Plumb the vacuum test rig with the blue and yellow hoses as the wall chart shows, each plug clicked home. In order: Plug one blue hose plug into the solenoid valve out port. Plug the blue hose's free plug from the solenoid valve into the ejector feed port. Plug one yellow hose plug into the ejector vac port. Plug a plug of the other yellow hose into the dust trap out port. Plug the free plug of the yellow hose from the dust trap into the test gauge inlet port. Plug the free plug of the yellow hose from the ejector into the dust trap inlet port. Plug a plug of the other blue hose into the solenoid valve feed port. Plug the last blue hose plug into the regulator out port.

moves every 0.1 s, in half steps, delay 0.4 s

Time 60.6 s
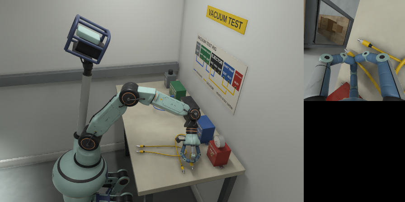C534 R556720435497574433503567574003t500493629i510503632m490504632e475646482

R497470514500494500500
R491464547498484500500t500505497
R485468581498474500500
R481476604498466500500
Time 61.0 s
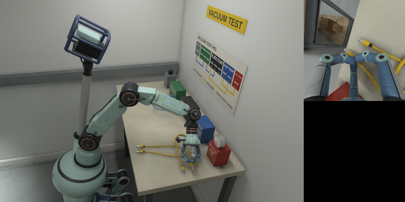C534 R556719435498574433502567574002t500494629i510503633m490503632e475646482

R479488612500460500500
R479496614500454500500
R478498616498448500500
R478500616498444500500
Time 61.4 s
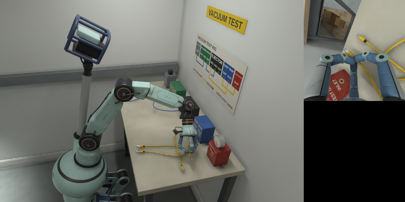C534 R554712451511573433489568572002t500494629i510503633m491504633e465639486

R479502614500442500500
R477502612500442500500
R477500614500440500500
R479500612500440498500
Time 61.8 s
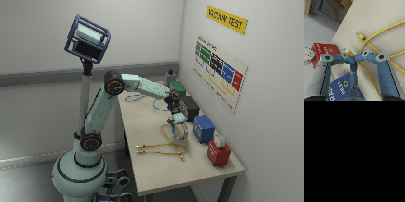C534 R550711477536572440463570561002t500494629i510503633m491503633e451633489

R481502613500440498500
R481502613500440498500
R482500611500442498500
R482502611500446498500
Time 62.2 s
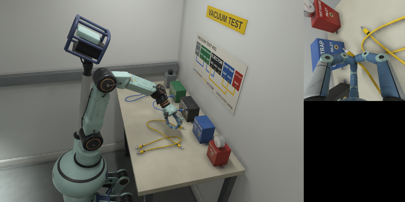C534 R546711502559570461441571539002t500494629i510503633m491503633e442629487

R485502614502448499500
R489506615502452500500
R494510612502458500500
R505522598502466499500
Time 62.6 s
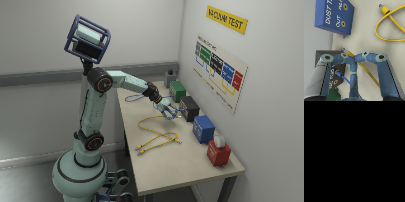C534 R541711528571569488432572510002t500494629i510503633m491503633e438628485

R519530576502474499500
R522526546502484499500
R518518519
R512510503
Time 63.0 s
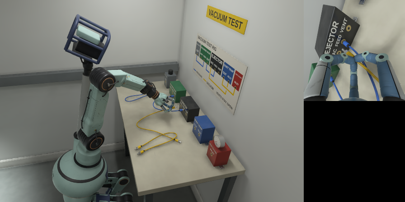C534 R540714552572569511432573489001t500494629i510503633m491503633e443630489

R508506502500500500500
hold
hold
hold
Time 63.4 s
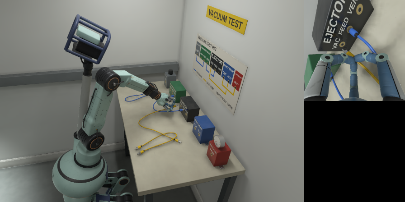C534 R543718559571568517434573485002t500494629i510503633m491503633e447632494

R508500500498504510500
R514498501498510518500
R516498504497512522500
R513498505495510521500
R511500505497506514500
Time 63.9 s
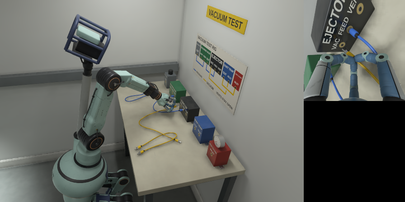C534 R544718559571569516433572484002t500494629i510503633m491504633e448632495

R511500505
R514498503
R516500504
R521500505
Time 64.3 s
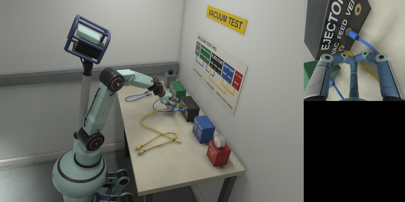C534 R547718559560579509422561488002t500494629i510503633m491504633e452635498

R525500506
R525500506
R528502505
R522502503t500503499i485491489m514491489
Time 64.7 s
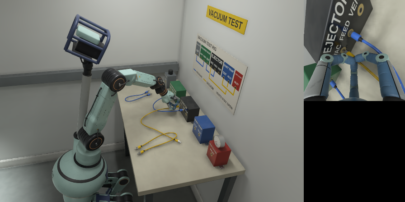C534 R549718560559580509421560488001t500494628i510504633m491504633e454636500

Ri485491489
hold
hold
R510504502
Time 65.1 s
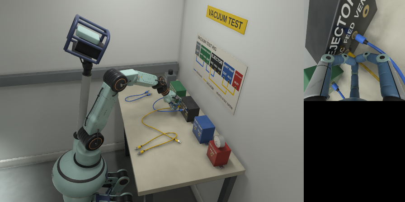C534 R551718561559580508421560488002t500496627i510506632m491507632e455637501

R502504500
R499504498
R497504497
hold
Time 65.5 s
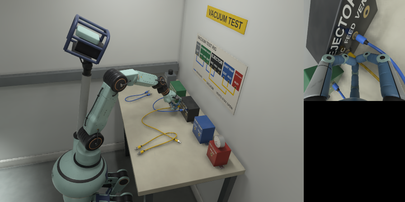C534 R551718561559580509421560488002t500497627i510507633m491507632e455636500

R500502500
hold
hold
Rt500504498i487494489m513493489
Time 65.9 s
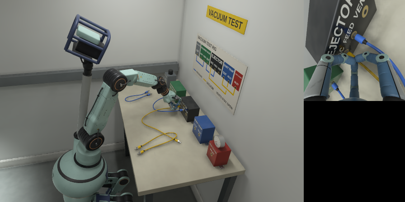C534 R551718560560580509421560488001t500495628i509504633m491505633e455636500

Rt500497501i494498494m505498494
Rt500490503i503503498m497503498
Rt500488504i506505499m493505500
Rt500488505i507506500m492505501
Rt500490504i505504501m494503501
Rt500495503m498501501
hold
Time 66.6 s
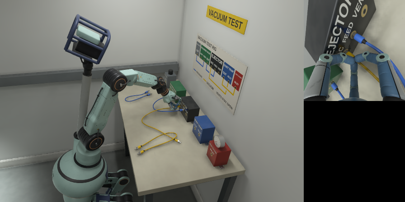C534 R550718560560580509421560488008t500488629i511506631m489506631e454636500

R502498500
R498494500t500498501
R495486497499500504500
R491474494498500508500i500499500
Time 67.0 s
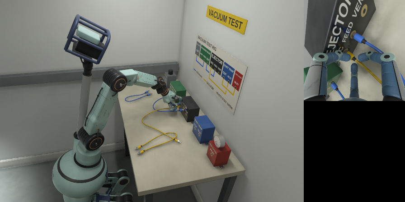C534 R550718560560580509421560488021t500481633i516509632m484509633e454636500

R479468476499512514500t500501499
R463464448500530518500t500502499
R451470420500550516500
R445482403500568508500
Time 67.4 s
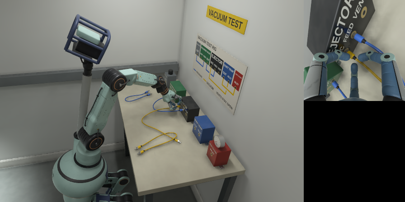C534 R549715560558581508420558488022t500480634i516509632m484509633e453635499

R446490399498578501500t500501500
R450496402496588499500
R454498407496592499500
R459500412496590499500
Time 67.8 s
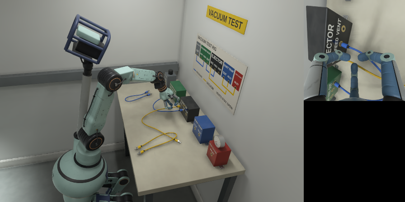C534 R539709544549587491415550518021t500481633i516509632m484509633e447632493

R461500415496588499500
R462500417494590499500
R462500417494590501500
R462500417496588501500
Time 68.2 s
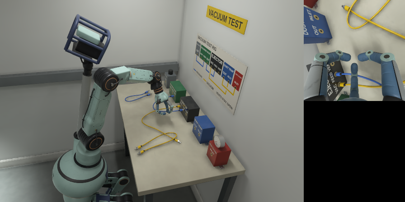C534 R529709522534586462444550566020t500482633i516509632m484509633e445631491

R465500415496586501500
R465500415496586501500
R461502413496586501500
R458504408495584503500
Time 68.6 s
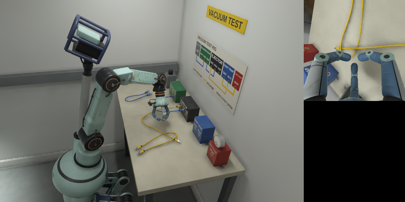C534 R519709504503585448496552585020t500482633i516509632m484509633e448631491

R457512405495580503500
R454524401493578504500
R457536412491568510500
R465552438489550518500
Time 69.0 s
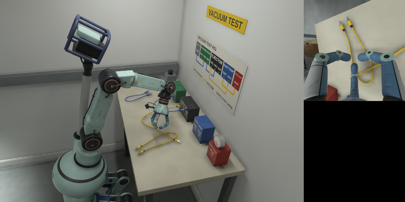C534 R510709485470584455547554570020t500482633i516509632m484509633e449632488

R479552466489532518500
R491534486493514511500
R495516497497504505500
R498508500
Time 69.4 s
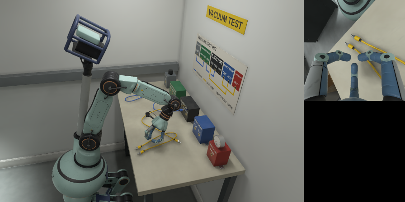C534 R500717467445579472570561537020t500482633i516509632m484509633e455634484

R500506500
R500502500500500500500
hold
hold
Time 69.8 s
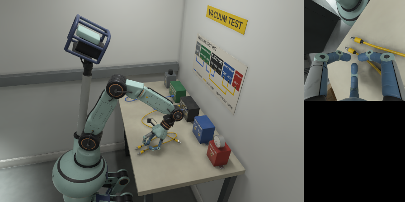C534 R499722465439575474568567530020t500482633i516509632m484509633e460636484

hold
R489506493500498500500
R477514486500496500500
R473516483500496500500
R475516484498496500500
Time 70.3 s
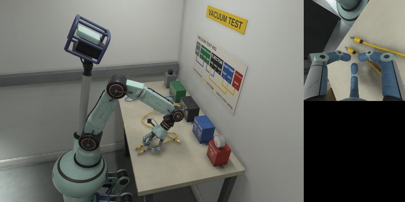C534 R499722465439575474568567530020t500482633i516509632m484509633e460636484

R482518489498496500500
R491520496500498500500
R496518499
R500514500
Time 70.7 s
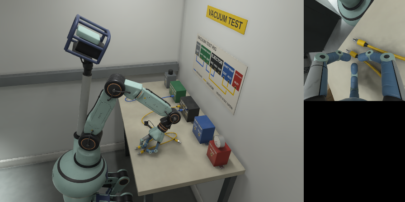C534 R493726461440574471567567532020t500482633i516509632m484509633e457635484

Ri500501501
R498510500t500505500i496500501m505500500
hold
Rt500505500i495501501
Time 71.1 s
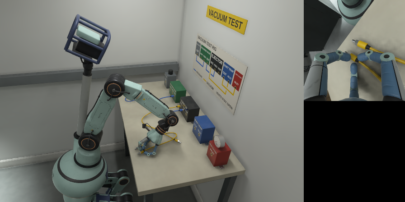C534 R493729461440575471567567532019t500482633i516507632m484507632e457635484

Rt500499500i495501501m505501501
Rt500499500i495500501m502501501
Rt500504498i495500498m505500498
R496502499i494500496m506500496
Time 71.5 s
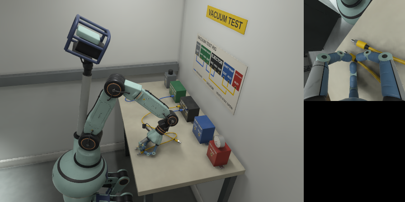C534 R493729461440575471568566532012t500485633i513505632m488505632e457635483

R497494497t500506497i494500496m507499496
R499482498t500505497i493499495m508498495
R500470500t500504498i492498495m508497495
R500466502t500503498i492498495m508497495
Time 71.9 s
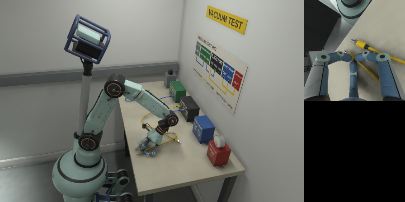C534 R493729461440575471568566532010t500486632i512504633m488504633e457635484

R500466500t500503499i492497495m508497495
R500474500t500503499i491497494m509496494
R500488500i490497494m510496494
Rt500503499i489496493m511495493
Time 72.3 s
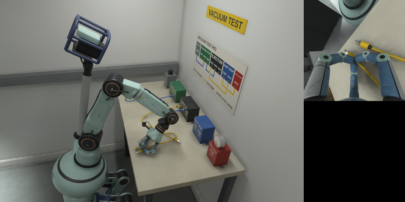C534 R492724461440575471567567532004t500491629i510503631m490504631e455634484

Rt500504499i488496492
Rt500504498i487495491m512495491
R504492501500496500500t500505498i486495490m513494490
R507474504501488502500i486494489m514494489
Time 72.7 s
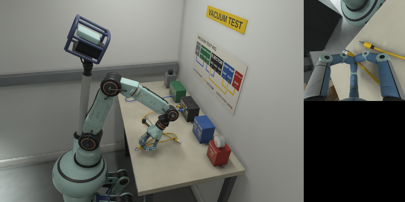C534 R492720461440575471567567532003t500493629i510503632m490504632e453633484

R519466515503472503500t500505498
R536470529505456505500i485494489
R549478534504446507500
R549486534504442507500
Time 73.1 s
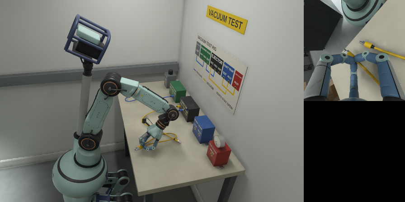C534 R493717461441574469565567535002t500494629i510503633m490504632e452633484

R543492533504442507500
R540496530504442507500
R539500528504444509500
R537500527502444509500
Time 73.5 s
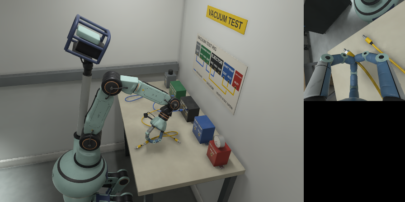C534 R504712469455573448540568562002t500494629i510503633m490504633e453633487

R535500527501442506500
R533498524500442508500
R533498524500442508500
R533500524500442508500
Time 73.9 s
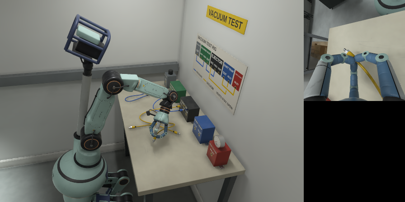C534 R512711474473572436510568572002t500494629i510503633m490504633e453633489

R530500522500444508500
R532500522498442508500
R532500522497442505500
R532502522496442507500
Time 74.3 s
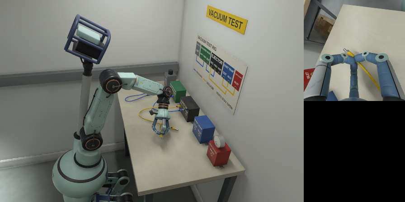C534 R520711479499571429473568568002t500494629i510503633m491504633e449632490

R534502522496442507500
R534502522497442505500
R534500521495442505500
R536500521495442505500
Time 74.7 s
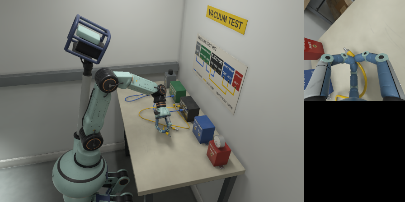C534 R528711484525570433443567548002t500494629i509503633m491504633e444630488

R538504521495442505500
R540506522493442502500
R544506523493442502500
R548508522493442502500t500506497m515493489
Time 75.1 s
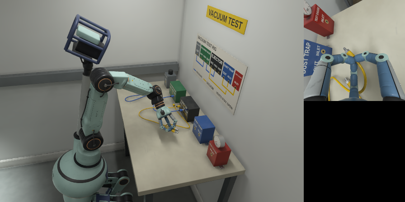C534 R537711490549569446426565516002t500494629i509503633m491504633e439628485

R555514521494442501500
R558524516494446501500
R549526510496460499500
R533520502499478498500
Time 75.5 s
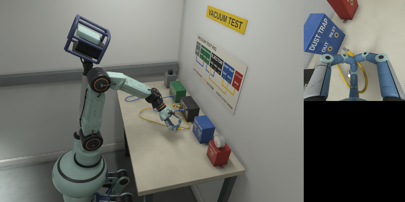C534 R547713495566568467425563478001t500494629i509503633m491504633e437628484

R517514498
R509508498502498500500
hold
hold
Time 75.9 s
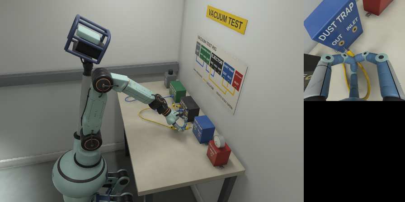C534 R557718499573567486436561454001t500494629i510503633m491504633e442629486

hold
hold
R508496502501506496500
R514492501502512492500
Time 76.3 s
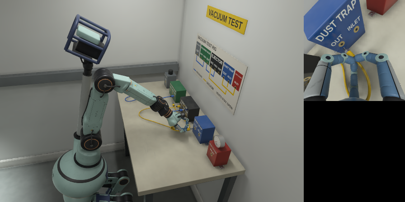C534 R558719498573567487436561454001t500494629i510503633m491504633e443629486

R514494501
R512496503
R512500503
R516500504
R521498505
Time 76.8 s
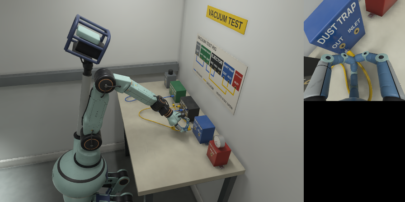C534 R560718498575565484436564458001t500494629i510504633m491504633e445630486

R527500507500500498500i484492488m515491488
R531500509
R535500510
hold
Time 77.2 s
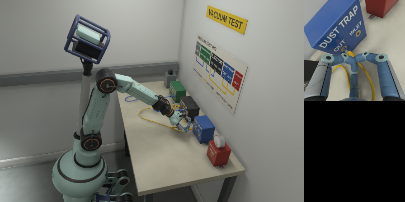C534 R563718499574565483435564458001t500496628i510506634m491507633e447631487

Ri484487488
hold
Rt500501500
hold
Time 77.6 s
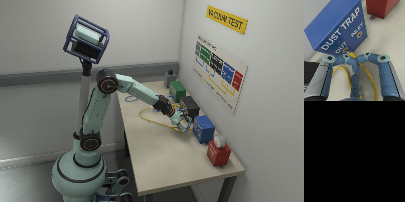C534 R564717499574564483435564458004t500499627i510510633m491511633e448631488

hold
R506504501500500500500
hold
Rt500501499
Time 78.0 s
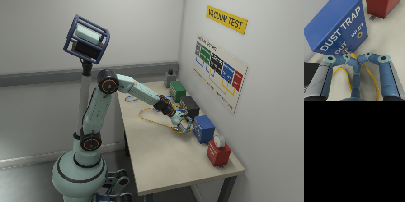C534 R564718499574565483435564458005t500500627i511511634m491513634e448631488

R511498505
hold
hold
R503498503
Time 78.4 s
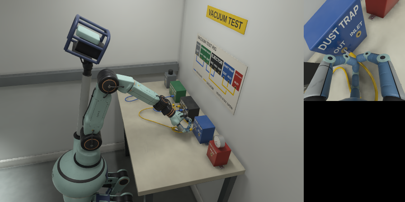C534 R563719499574565482434563459002t500499627i511507634m491509634e448631487

R494496501
R482496498
R471496493
R471494493
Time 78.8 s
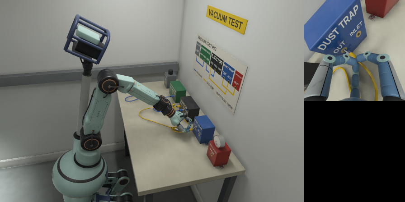C534 R563718499574565482435563459002t500498628i511506634m491508634e447631487

R482496496
R492500498
hold
hold
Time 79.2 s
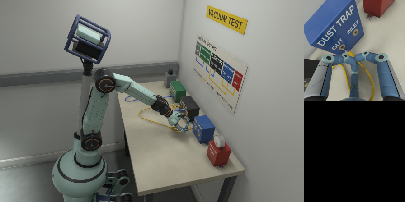C534 R558717498574565483435564458001t500496629i510503634m491506634e443629486

R494494480499512504500
R489488458500524508500
R483482442502532509500
R481482434504540507500
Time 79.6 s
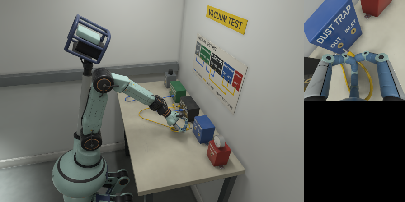C534 R557717497574565483435564458001t500496629i510503634m491506634e442629486

R479484431504546507500
R483486434505546505500
R484490437506546501500
R488494438508546500500
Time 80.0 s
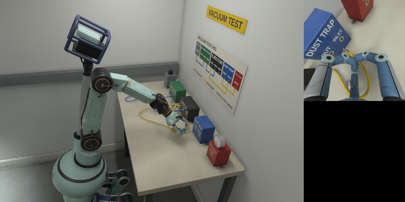C534 R553714485564569468424560477001t500496629i510503634m491506634e440628485

R491496444509546498500
R492498449509546496500
R493502451512544495500
R495504452512544493500
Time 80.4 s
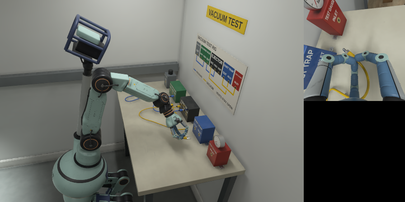C534 R549712470549573452420559508001t500496629i510503634m491505634e442629485

R495506452512544493500
R496508450513544491500
R496512448511542490500
R497518444511542488500
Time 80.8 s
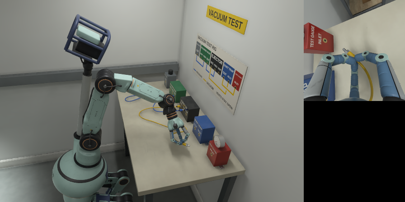C534 R547712459534576445430560539001t500496629i510503634m491505634e447630485

R499524442512540486500
R501528443510540484500
R501524453508530485500
R500516467505520489500
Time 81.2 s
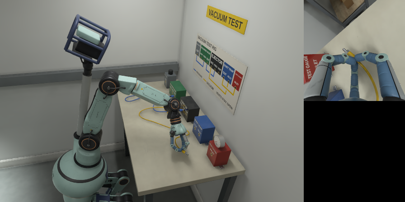C534 R546715447522579443452559565001t500496629i510503634m491505634e452633484

R500508484501510494500
hold
R500500500
hold
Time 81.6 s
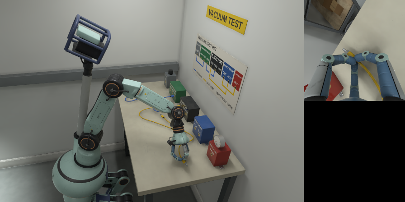C534 R546720437517581444475558577001t500496629i510503634m491505634e457634482

hold
hold
R490508500496516499500
R478518499492534498500
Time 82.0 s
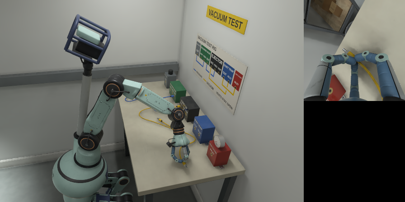C534 R546721436517581444476559577001t500496629i510503634m491505634e457635482

R480524497490544498500
R484526498488550499500
R492528500489544502500
R496530499491536502500
